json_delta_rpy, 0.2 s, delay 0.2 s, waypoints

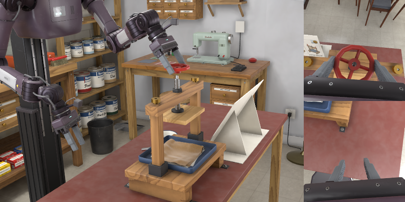R 376 -260 905, 38 10 -92, 23 -97 0, 46. L 667 -10 1165, 56 0 -83, -1 -100 0, 92. Base. Camera 1296 -1240 1476, -49 82 -30, 86 51 -4

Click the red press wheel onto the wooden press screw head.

{"right": {"position": {"x": 0.0, "y": 0.2, "z": 0.1}, "rotation": {"roll": 0.0, "pitch": 0.1, "yaw": -0.1}}, "left": {"position": {"x": -0.7, "y": -0.1, "z": -3.7}, "rotation": {"roll": 0.0, "pitch": -0.1, "yaw": -0.5}, "grip": 0.74}, "base": {"forward": 0.1, "left": 0.2, "turn_left": 0.0}}
